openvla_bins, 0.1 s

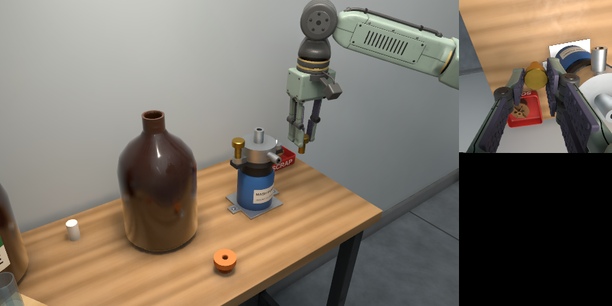R 163 -41 867, -3 87 50, -90 19 -39, 26. Base. Camera 584, 3 -86 -51

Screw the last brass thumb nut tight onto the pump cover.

120 119 128 129 115 121 1 128 128 128
